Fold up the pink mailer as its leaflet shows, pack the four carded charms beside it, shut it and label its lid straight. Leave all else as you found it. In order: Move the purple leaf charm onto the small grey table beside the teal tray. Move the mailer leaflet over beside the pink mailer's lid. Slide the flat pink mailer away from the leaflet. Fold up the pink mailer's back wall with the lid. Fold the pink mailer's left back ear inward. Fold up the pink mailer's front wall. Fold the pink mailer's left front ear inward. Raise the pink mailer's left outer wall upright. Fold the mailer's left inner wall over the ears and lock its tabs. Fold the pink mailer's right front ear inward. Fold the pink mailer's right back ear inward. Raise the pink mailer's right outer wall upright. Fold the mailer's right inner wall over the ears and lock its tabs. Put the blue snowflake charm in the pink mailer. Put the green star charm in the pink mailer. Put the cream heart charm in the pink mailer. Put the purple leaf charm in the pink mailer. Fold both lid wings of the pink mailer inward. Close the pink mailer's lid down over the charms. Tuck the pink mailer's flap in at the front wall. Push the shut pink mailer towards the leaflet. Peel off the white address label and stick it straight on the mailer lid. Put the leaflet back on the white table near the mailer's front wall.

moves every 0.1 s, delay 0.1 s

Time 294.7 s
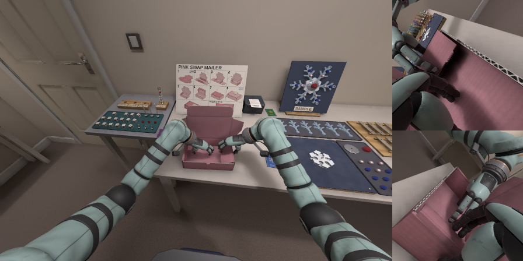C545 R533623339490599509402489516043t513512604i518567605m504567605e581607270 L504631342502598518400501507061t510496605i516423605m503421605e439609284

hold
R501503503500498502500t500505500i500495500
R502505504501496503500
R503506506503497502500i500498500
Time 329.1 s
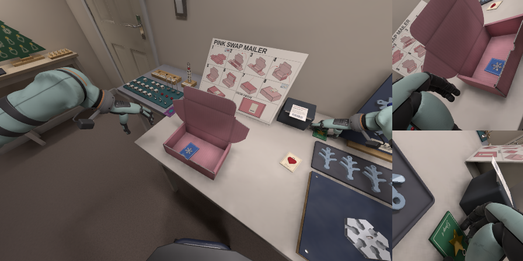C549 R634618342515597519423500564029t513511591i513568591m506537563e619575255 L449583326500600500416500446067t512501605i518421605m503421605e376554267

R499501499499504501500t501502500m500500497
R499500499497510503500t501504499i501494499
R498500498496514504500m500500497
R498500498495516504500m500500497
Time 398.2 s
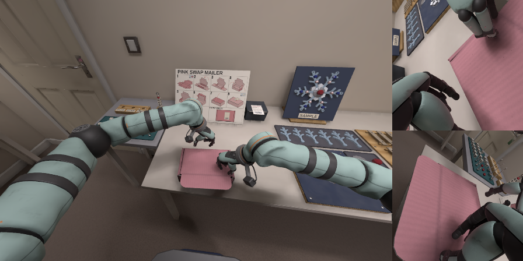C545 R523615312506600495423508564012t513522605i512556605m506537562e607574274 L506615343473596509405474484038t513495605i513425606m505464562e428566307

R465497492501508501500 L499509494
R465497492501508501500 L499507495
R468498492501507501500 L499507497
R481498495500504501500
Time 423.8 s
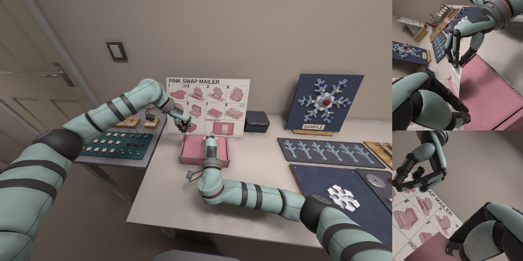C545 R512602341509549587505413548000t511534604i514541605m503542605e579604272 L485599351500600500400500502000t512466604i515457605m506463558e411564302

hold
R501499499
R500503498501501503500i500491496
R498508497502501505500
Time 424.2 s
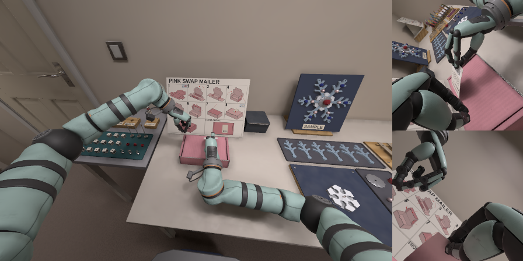C545 R512603341509548587506413548000t512533604i516541605m503542605e580604272 L485599351500600500400500502000t512466603i515457605m506463558e411564302

R499508497502501504500
R500506498
R500506497
R500507495 L504500499
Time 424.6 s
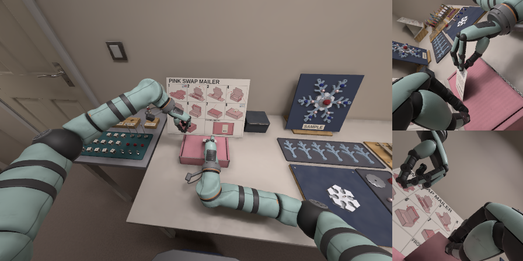C545 R512606340508547588511412546000t512533604i516541605m503542605e578606270 L485599351500600500400500502000t512466603i515457605m506463558e411564302

R500507494 L521508499
R500506494 L539516499
R501506495 L548519499
R501507495e500501499 L548519499
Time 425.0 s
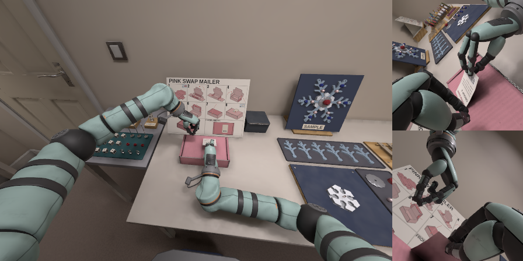C545 R511610338508547588511412546000t512533604i516541605m503542605e578608268 L496605351500600499400500502000t512466603i515457605m506463558e418567304

R500507495 L541520499
R500507495 L532520499
R499507495 L519517498
R499506496 L507514498
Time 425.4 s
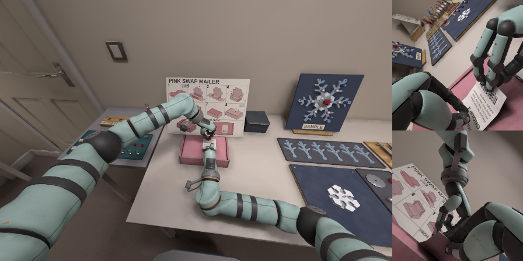C545 R511614336508547588511412546000t512533604i516541605m503542605e577609267 L512614351500600499400500502000t512466603i515457605m506463558e433571306

R499503497 L501512499
L499510499
L499507499i500502499
Lt501494498i501505498
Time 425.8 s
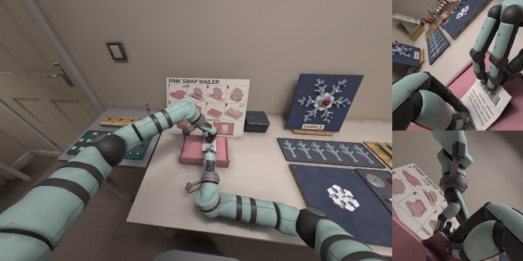C544 R511615336508547588511412546000t512533604i516541605m503542605e577610267 L513618351500600500400500502000t512467603i515458605m506463558e436574306

Lt502487496i502511496m500500499
Lt502483494i502515493m500500498
Rt502510496i500493497m500496498 Lm500500497
R500497500t501504499i500498499m500499499 Li498512494
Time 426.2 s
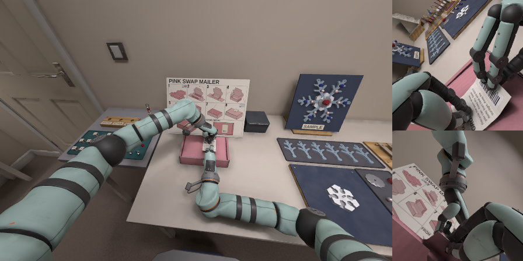C544 R511615336508547588511412546000t512533604i516541605m503542605e577610267 L513618351500600500400500502000t512465603i518461604m506463557e436574306

R501496501t500499500i500501500m500501500 Li500513494m500500498
R501496502t500499500i500501500m500502500 Lt505486495m500499498
R501496502t500498500i500502500m500502500 Lt506485495
R501497500t500497500i500502500m500503500 Lt505491498i501508497
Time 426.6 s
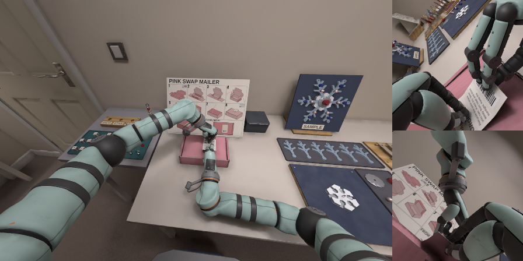C544 R511614337508547588511412546000t511532604i516543605m503544605e577610267 L513618351500600500400500502000t508463602i515462604m506463554e436575306

R501498498t500493500i500507500m500507500 Lt505495499i500504498m500500501
R500499497t501492500i500509500m500507500 Lt505498500i500501499m500501502
R500498495t501493500i501508500m500506500 Lt505499500i500501500m500501504
R500498493t501495500 Lt505497500m500501504
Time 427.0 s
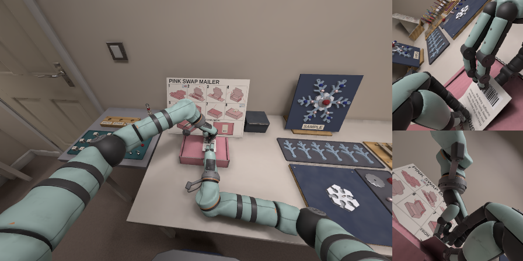C544 R511614336508547588511412546013t512524604i516549605m503550605e578610267 L513618351500600500400500502000t508463603i515463604m506463555e436575306

R499498492
R498498490t501499499 Lt505495499i500503499
R498497489 Lt505498500i500501500m500500501
R498497487t500501499e501502497 Lt504501500i500499500m500500502
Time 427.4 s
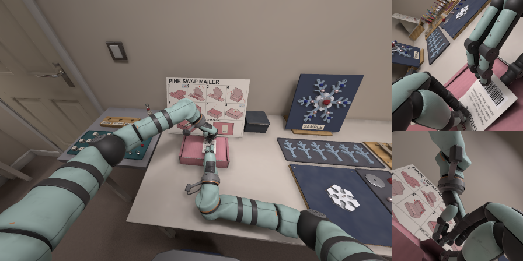C544 R511614333508547588511412546018t513521604i517553605m503552605e578611265 L513618351500600500400500502000t507462603i515461604m506464558e436574306

R499499489t500504500e501501498 Li501499500
R500500494t499505501 Lt505500500i501500500m500500502
Lt505495498i502504498m500499500
Lt504493497i502506497m500500498
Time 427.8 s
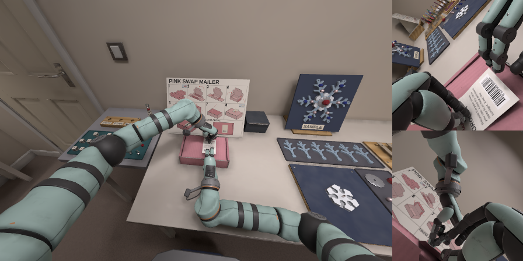C544 R510614330508547588511412546015t513525604i517553605m503552605e578612265 L513618351500600500400500502000t508463602i516462604m506464560e436575306

Rt500501500 Lt504493497i502506497
Lt504491496i500507496m500500497
Lt504490496i500505497m500500497
hold
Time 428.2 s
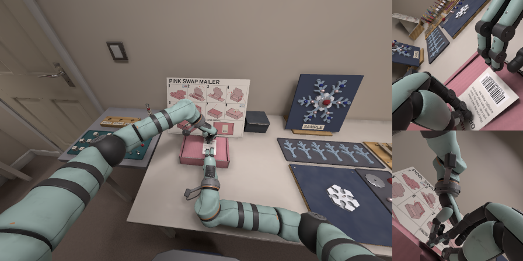C544 R511614330508547588511412546014t513526605i517553605m503552605e578612264 L513619351500600500400500502000t509459600i517467602m506463557e436575306

R510492496499500502500t500494500i500505500m500506500 L501499498500501500500t505493498i502505497m500500497
R526481490497499506500t500491500i500509500m500510500 L500494496500502500500
R535477490495499510500t500491500m500509500e535493489 L500491491t506493498
R535481495493499513500e532491490 L499493482i502505498m500499498
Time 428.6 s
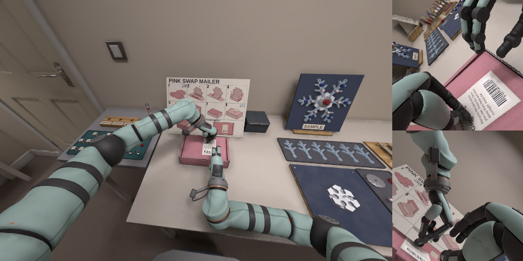C545 R518609327504551586516415550025t513521605i517558605m503559605e583611261 L513618350500600500400500503000t508458600i516468601m506463554e435574305

R532486500492499515500e529491489 L497500481t506492498i501505498
R530488503492499516500e527491488 L497507488
R529489504491499517500e526489487 L499507496t506498501i500501500
R530490503491499517500e526487487 L500503499t506501502i500498501m500500501
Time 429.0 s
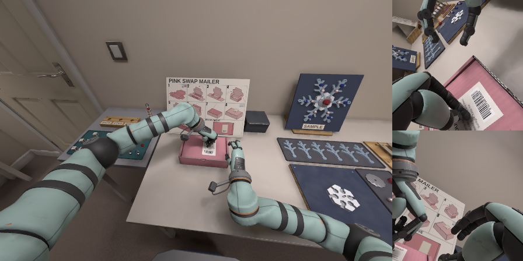C545 R531604327489560579533427560032t512517605i517561605m503562605e597607257 L512619344500600500400500503000t508457601i516467602m506462553e431576305

R530490503492500516500e527485488 L500499498t505504503i499496502m500501502
R529490505492500516500 L499494497t504508504i499492502m500501504
R527490509492499516500 L498492491t505508504i500492502m500501505
R524491512491499516500 L497494480m500501506
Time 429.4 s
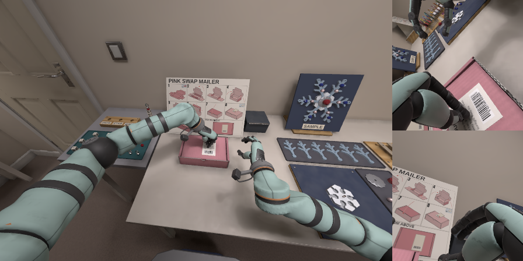C545 R543600329471565570549447569032t512517605i517561605m503562605e609601251 L512618343500600500400500503000t506460603i515464603m505463555e430575304

R521492517491499516500e518477499 L497500478t505504502m500500505
R518492524492499516500e514476505 L498506487
R515493529492499516500 L499507496m500500502
R514494533491499516500 Lt504503501
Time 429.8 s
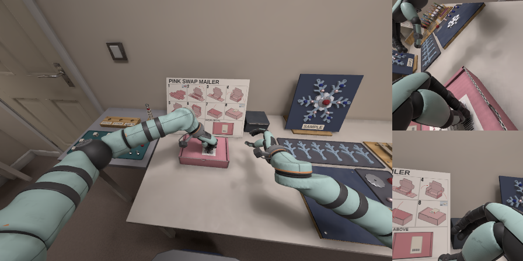C544 R552597339454565561558470576032t512517605i517561605m503562605e617591250 L512619337500600500400500503000t507462604i516463604m505463561e425577304

R513495534491498516500 L499499499
R513494534492498516500 L499493499t504503501i500494501m500500501
R513494534491499516500e499483517 L499483500
R512494533491499516500e497483519 L500473501
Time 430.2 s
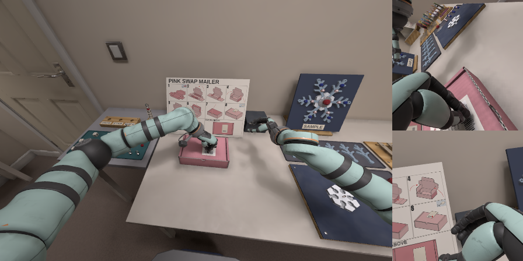C545 R558595355434557549560500580032t512517605i517562605m503562605e618582257 L511615337500600500400500503000t507462603i516463604m505464562e425575303

R512494533492499516500e494485520 L493468501t503503501i500494501
R512495533492499516500 L481467503i501494501
R511496533491499516500 L480475503
R511496534491499516500 L489488501
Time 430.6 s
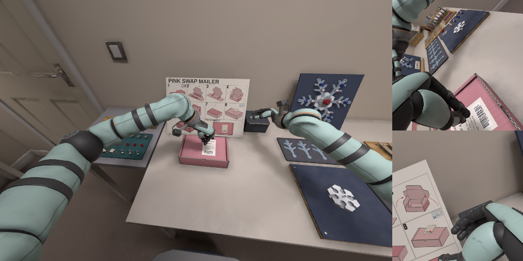C545 R562593368422546542556522580032t512517605i517562605m503562605e616577263 L506604338500600500400500503000t507462603i516463604m505464562e421569305

R509496526493499512500
R504498511
hold
hold
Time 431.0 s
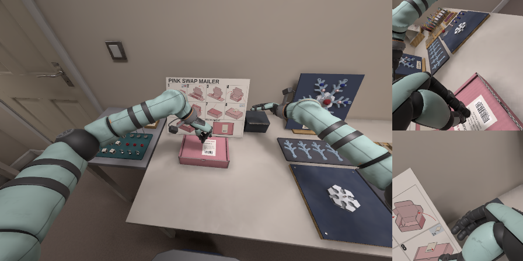C545 R566591377415537538551536578032t512517605i517562605m503562605e611574270 L505602338500600500400500503000t507462603i517463604m505464562e420567304

Li500494501
Lt502503501i500493501
hold
R497500499 L499499500i501493502
